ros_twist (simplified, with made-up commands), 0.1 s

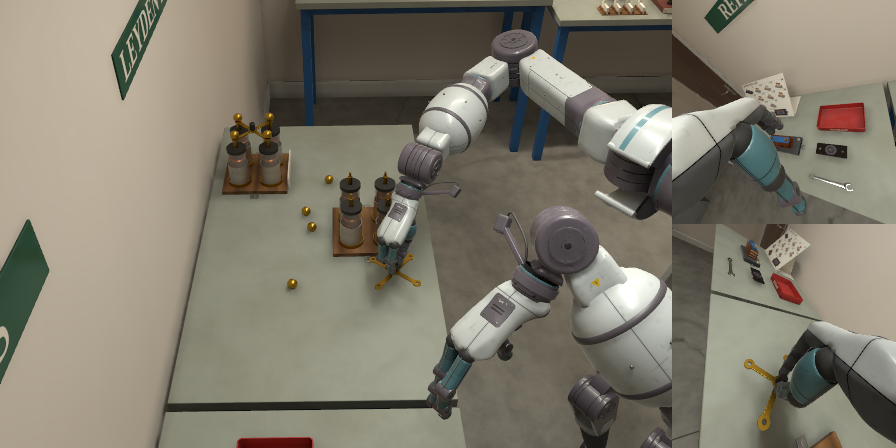R 481 -517 86, 5 1 -100, 96 27 6, 2, tips 22 41 153, 25 72 155, 9 54 83. L 777 -31 400, -1 0 -100, -100 0 1, 119, tips 22 14 152, 30 -130 154, 6 -130 154. Base. Camera 1322 352 1243, -46 -60 -65, -79 62 -1

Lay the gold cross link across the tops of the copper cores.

right_twist: {linear: {x: -0.048, y: -0.111, z: 0.203}, angular: {x: -0.06, y: 0.01, z: -0.06}}
right_gripper: {position: 0.000}
right_thumb: {thumb_x: 0.000, thumb_y: 0.000, thumb_z: 0.000}
right_index: {index_x: 0.000, index_y: 0.000, index_z: 0.000}
right_middle: {middle_x: 0.000, middle_y: 0.002, middle_z: -0.010}
left_twist: {linear: {x: 0.000, y: 0.000, z: 0.000}, angular: {x: 0.00, y: 0.00, z: 0.00}}
left_gripper: {position: 0.119}
left_thumb: {thumb_x: 0.000, thumb_y: 0.000, thumb_z: 0.000}
left_index: {index_x: 0.000, index_y: 0.000, index_z: 0.000}
left_middle: {middle_x: 0.000, middle_y: 0.000, middle_z: 0.000}
cmd_vel: {linear: {x: 0.000, y: 0.000}, angular: {z: 0.00}}
